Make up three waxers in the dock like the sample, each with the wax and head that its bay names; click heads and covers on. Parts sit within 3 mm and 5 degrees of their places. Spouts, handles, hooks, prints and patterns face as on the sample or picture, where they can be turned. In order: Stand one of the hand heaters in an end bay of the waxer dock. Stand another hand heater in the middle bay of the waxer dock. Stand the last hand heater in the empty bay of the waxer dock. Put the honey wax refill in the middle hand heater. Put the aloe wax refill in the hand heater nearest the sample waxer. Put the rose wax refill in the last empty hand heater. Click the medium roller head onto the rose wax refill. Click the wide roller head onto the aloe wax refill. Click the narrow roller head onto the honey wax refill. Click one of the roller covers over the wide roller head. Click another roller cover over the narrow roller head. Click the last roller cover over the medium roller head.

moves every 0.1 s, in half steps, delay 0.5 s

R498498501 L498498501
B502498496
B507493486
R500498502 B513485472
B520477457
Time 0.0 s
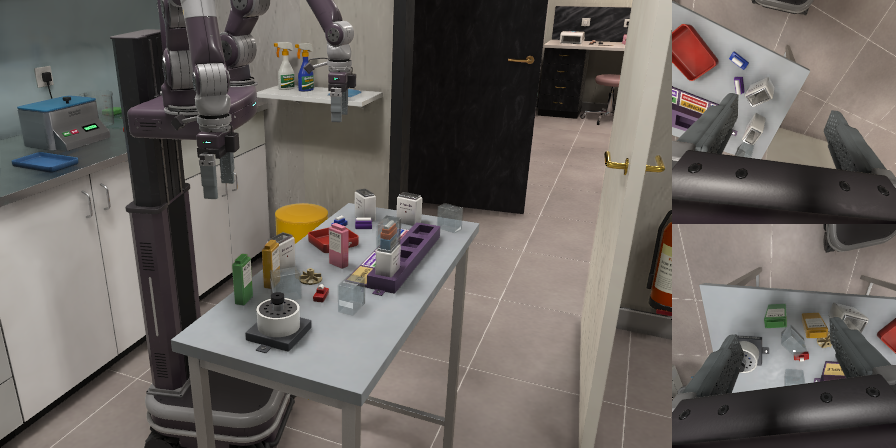C522 R438611574500600500517500599094e422499613 L503602705500600501518499598094e461493728

B525470445
B530465437
L501500496 B532461430
B533459426
B533458425
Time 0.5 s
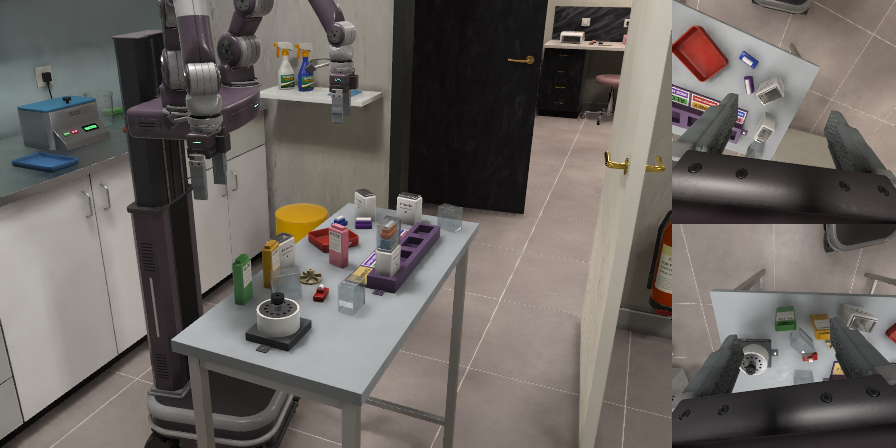C522 R432610569500600499523501597094e421499608 L505602696500600500523500597094e464493722

B533459426
B531463432
B528467439
B523473450
B517480463
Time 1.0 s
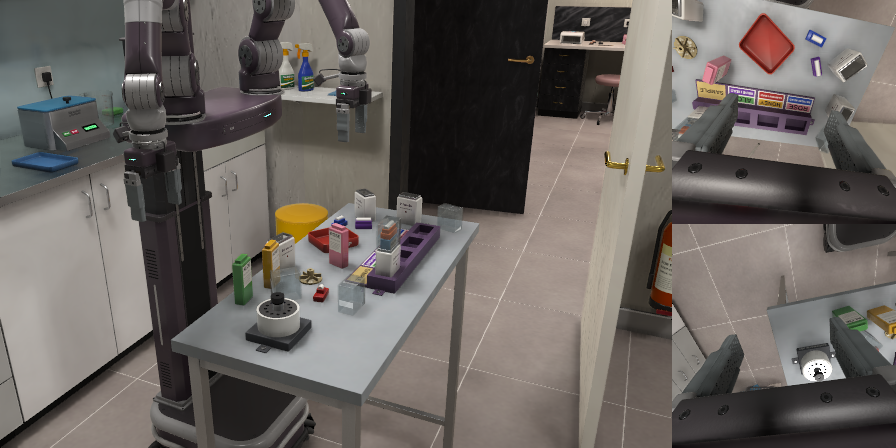C522 R409611540500600500546500589094e408499584 L511602646500600501546499589094e477493684

B511488477
hold
hold
hold
hold
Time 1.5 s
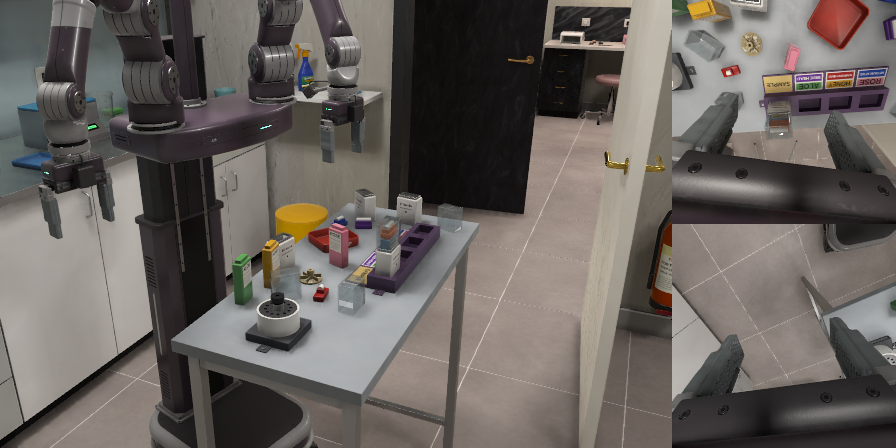C522 R382611521500600500565500576094e389498564 L504602601501600501565499576094e480493645

hold
hold
hold
hold
hold
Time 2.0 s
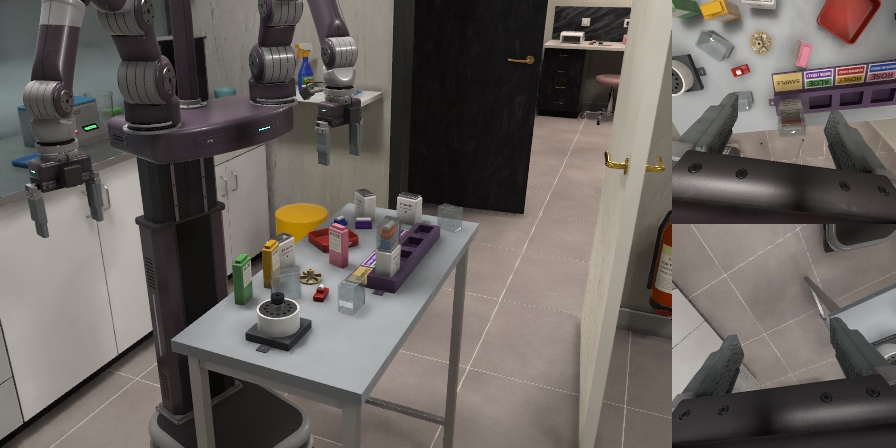C522 R379610521500600500566500575094e386498561 L503602598500600500567500574094e480493638

hold
L501500504500500500462
L508504517
L520512534500498500500
L533520558
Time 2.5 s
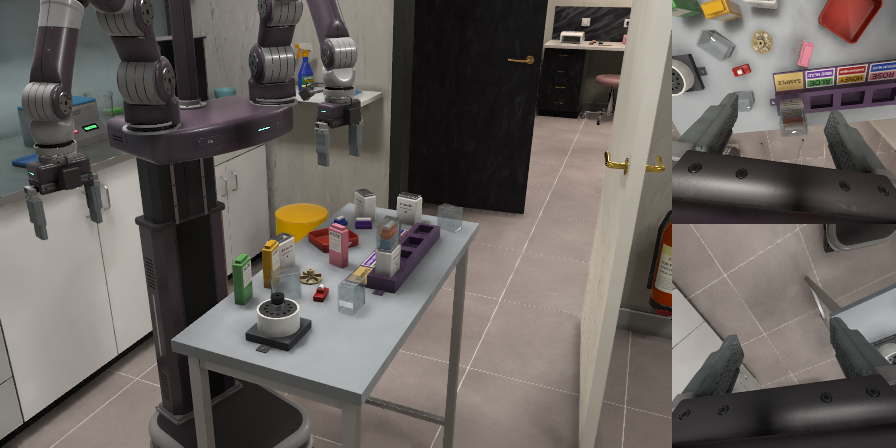C522 R378611520500600500566500575094e386498561 L503602597501600500567499574094e480493638

L543526575498496500500
L551530585498496500500
L553534592500496500500
L555536592
L556538595500496498500
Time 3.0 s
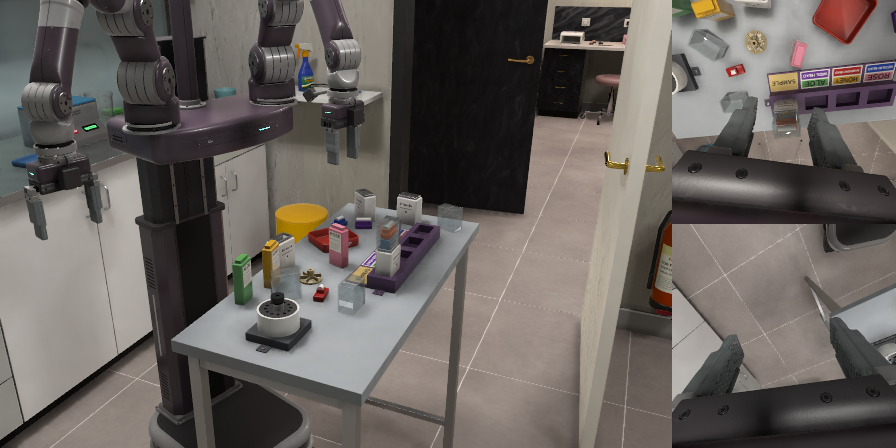C522 R378611520500600500566500575094e386498561 L507605603500600501566499575056e482493640

L554540594500494498500
L554540594
L554540594502496499500
L556542595502496499500
L554544594502496499500
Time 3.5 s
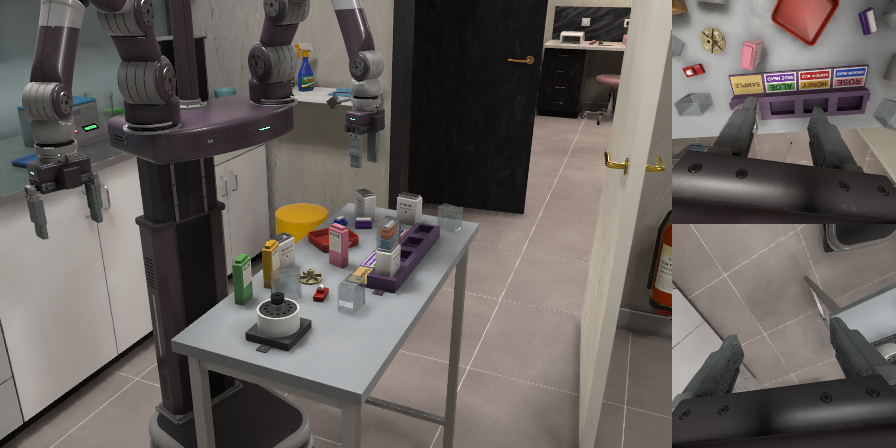C522 R378611520500600500566500575094e386499561 L519613624500600499564501577056e491495646

L555544592500496498500
L555546590500496498500
L553548590502496499500
L551552589502496499500
L551554585502496499500
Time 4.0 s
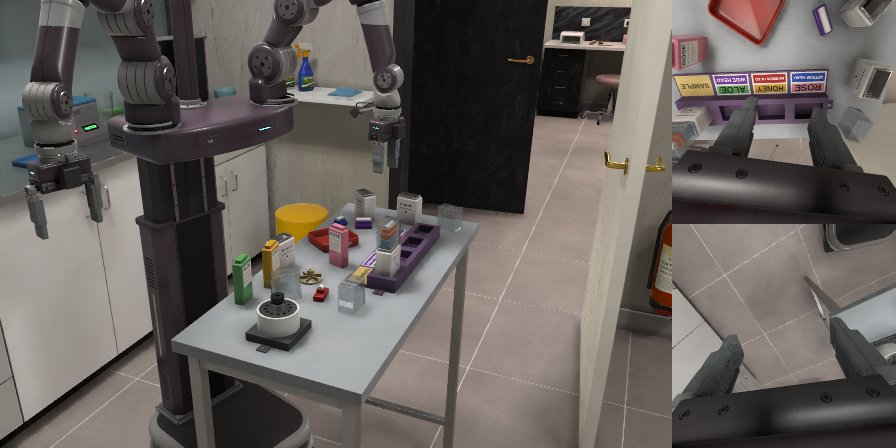C522 R378611520500600500566500575094e386499561 L533624648499600499561501579056e507502657

L543554573500496498500
L533550556
L520542536503498497500
L510532519
L504516507
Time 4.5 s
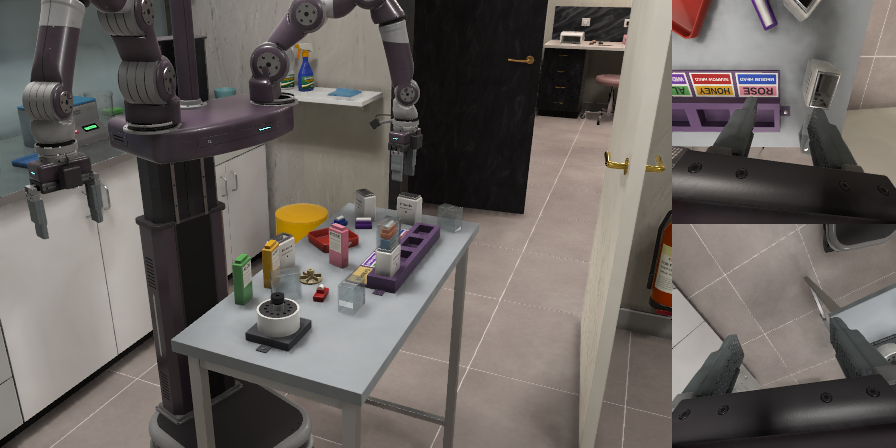C522 R379611520500600500566500575094e386499561 L549639674499600499558501582056e523517675

L500504502
hold
hold
hold
hold
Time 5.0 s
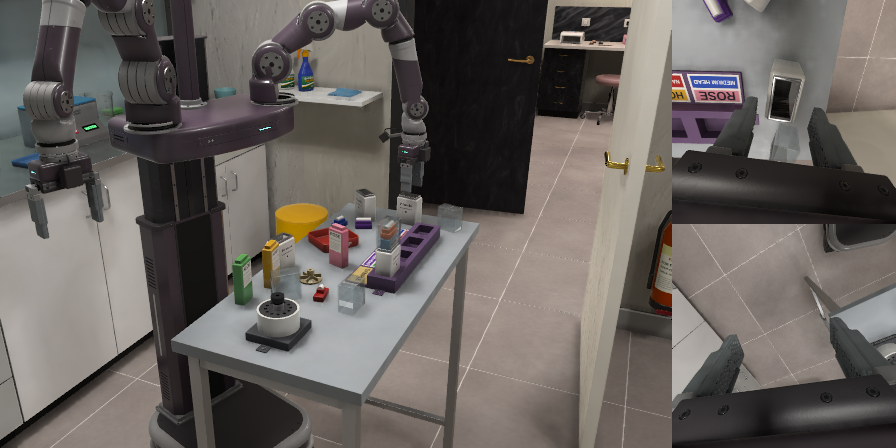C522 R379611520500600500566500575094e386499561 L554649682500600500556500583056e528526680

hold
L497498503
hold
L498498501
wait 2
L496514501500498500500
L491530502500498502500
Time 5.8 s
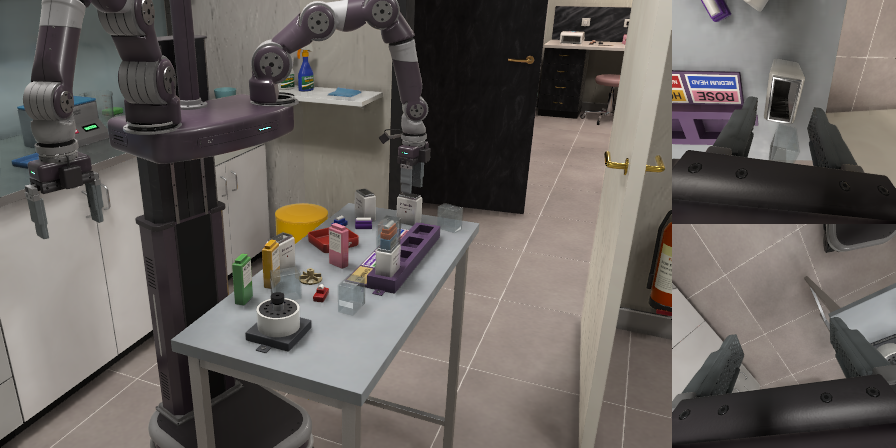C522 R379611520500600500566500575094e386499561 L554649682500600500556499583056e528526680

L493540502
L496542501
L498536501
L498524501
L500510502
hold
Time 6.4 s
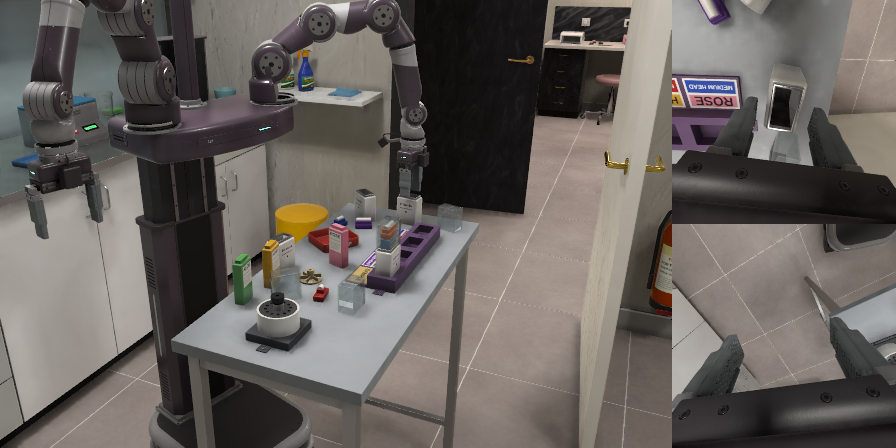C522 R378611520500600500566500575094e386499561 L553653682499600500556500583056e529529680

hold
L498498500500500500472
hold
hold
hold
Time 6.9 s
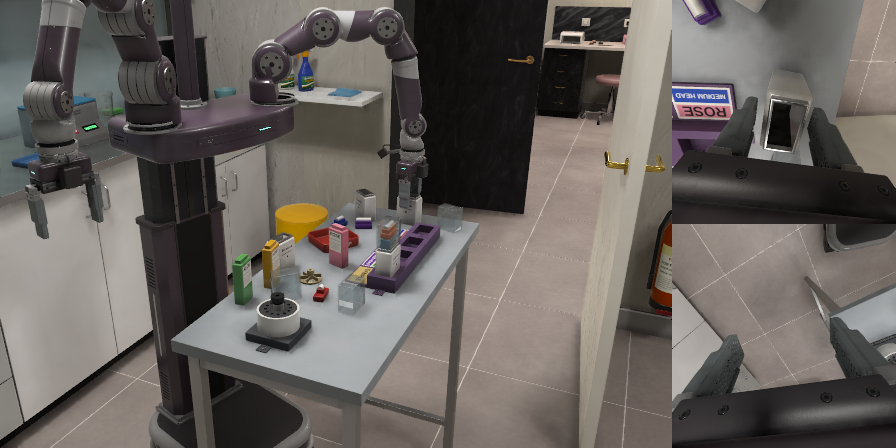C522 R379611520500600500566500575094e386499561 L553660682499600500556500583056e532536681

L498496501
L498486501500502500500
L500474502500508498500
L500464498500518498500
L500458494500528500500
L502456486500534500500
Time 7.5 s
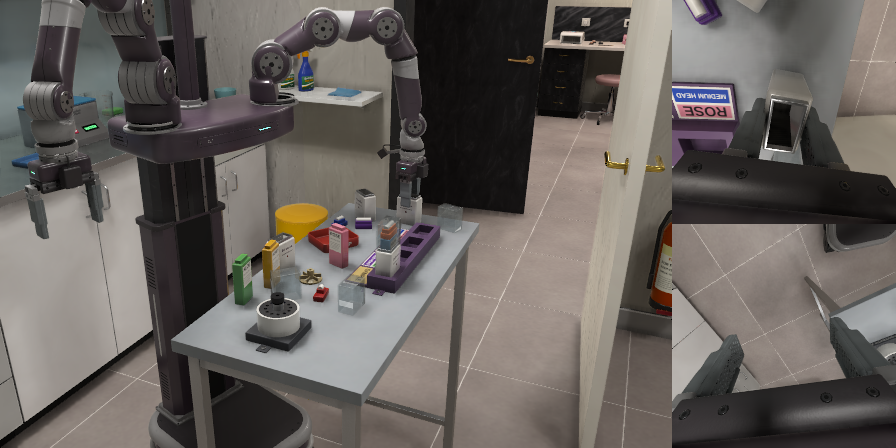C522 R379611520500600500566500575094e386499561 L552660682499600500556500583039e532536680

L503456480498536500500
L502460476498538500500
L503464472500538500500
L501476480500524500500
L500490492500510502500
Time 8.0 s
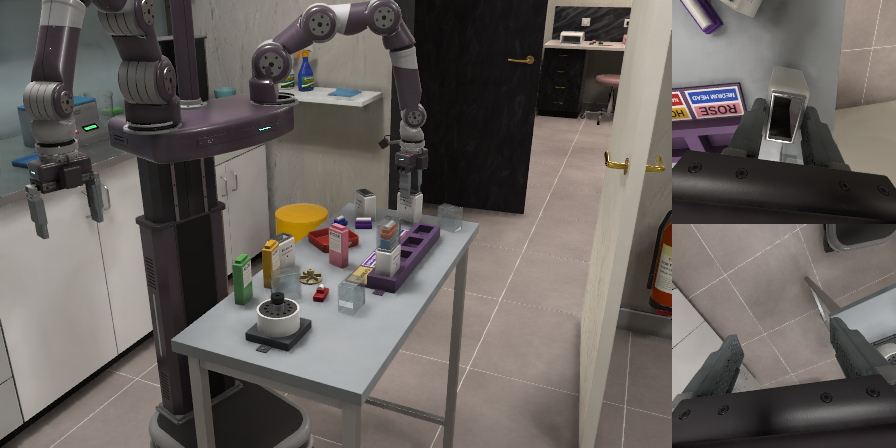C522 R379611520500600500566500575094e386499561 L553652681500600501568499573040e530530680

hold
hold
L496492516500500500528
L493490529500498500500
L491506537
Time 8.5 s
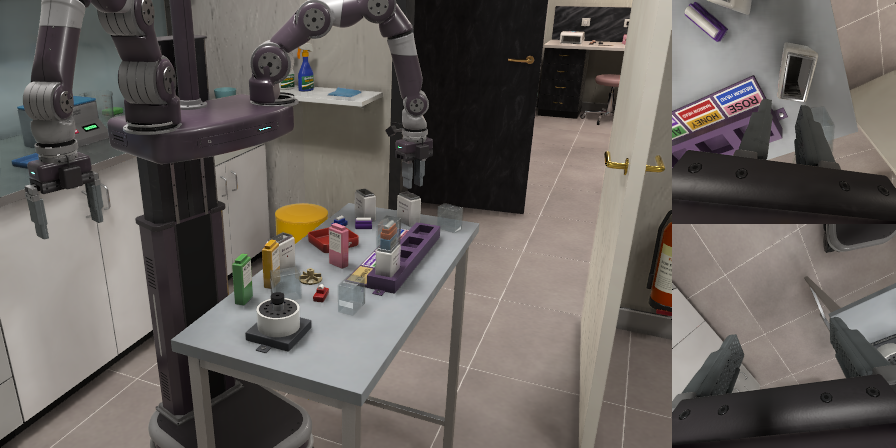C522 R379611520500600500566500575094e386499561 L554644675501600500586499551028e526522675

L491526537500496500500
L494532525
L499526512500498498500
L499514504
hold
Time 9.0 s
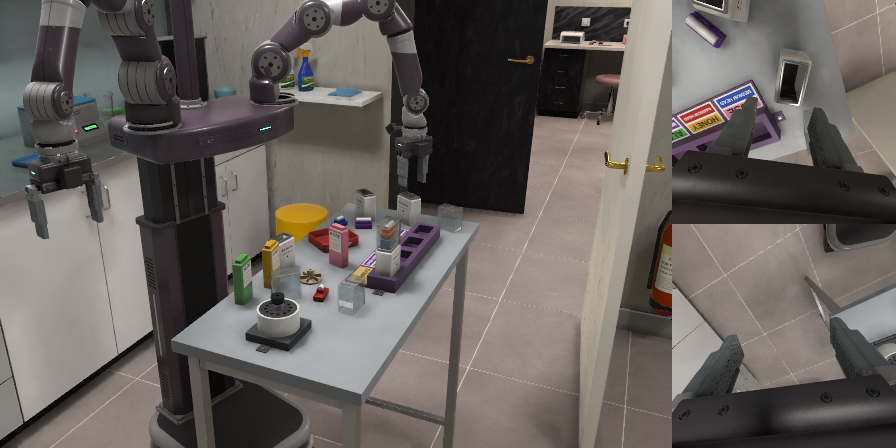C522 R379611520500600500566500575094e386499561 L553643679500600500586500552056e526521677

hold
hold
L498514500500498500500
L498530500
L498540500
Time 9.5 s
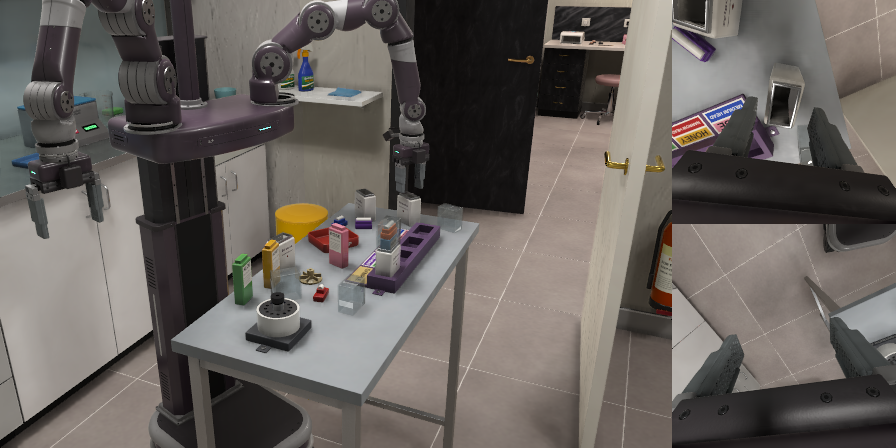C522 R379611520500600500566500575094e386499561 L552649683500600500585500553056e528526681

L500540500500500500500
L500534502
L498522501
L498510501500500500500
hold
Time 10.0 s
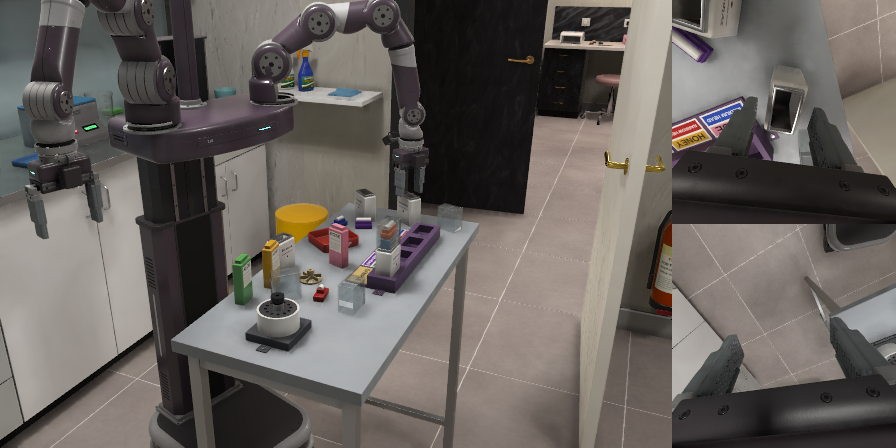C522 R379611520500600500566500575094e386499561 L552653683500600500584500554056e529529681

hold
L498498501500500500472
hold
hold
hold
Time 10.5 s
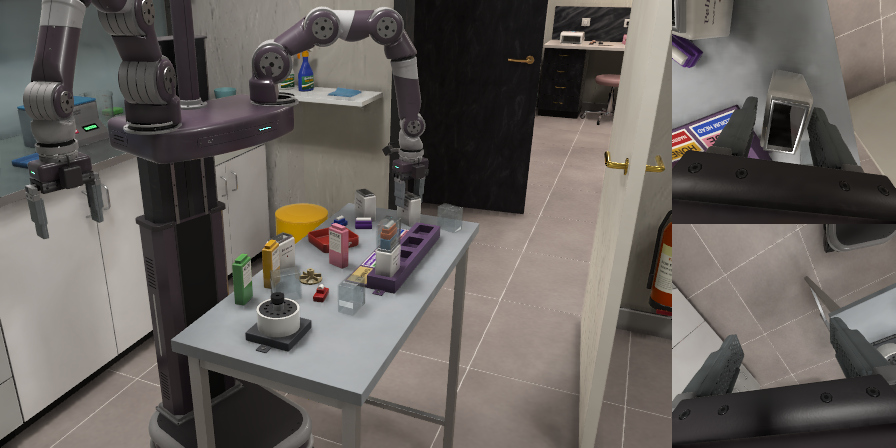C522 R379611520500600500566500575094e386499561 L552660682500600501584500554056e531536681

L500496500
L500484500500504500500
L500468500500510500500
L500454494500518498500
L500446485499526498500
L503444474498534500500
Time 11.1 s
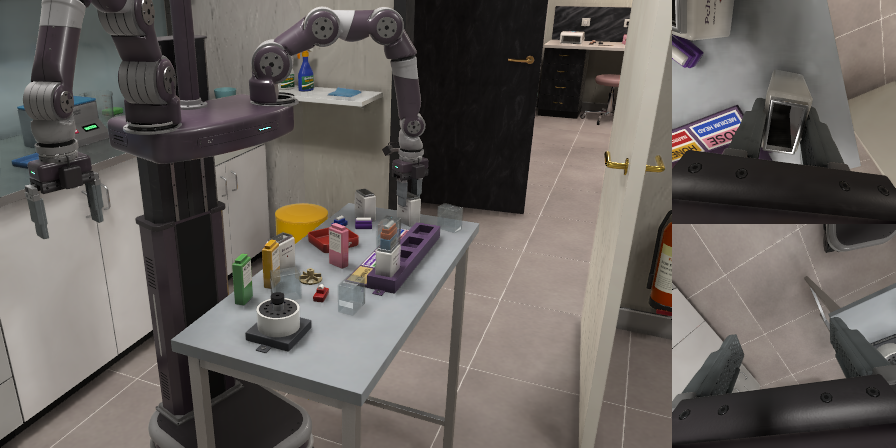C522 R379611520500600500566500575094e386499561 L552660682499600501584500554039e531536681

L506444462500538502500
L508450452500538502500
L508458446500538500500
L509466442500538500500
L511474439498538500500
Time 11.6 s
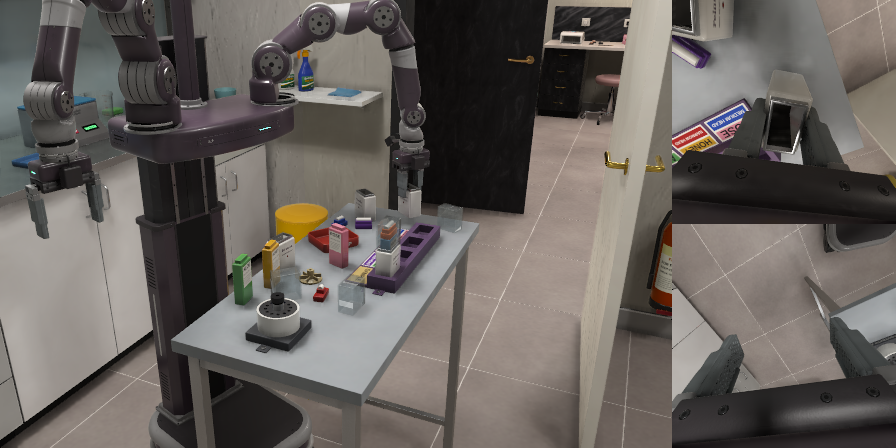C522 R379611520500600500566500575094e386499561 L552652681501600501590499543039e529528679

L512486435498538500500
L510498435498538500500
L510514438500538500500
L509528447500538500500
L507538463498534500500
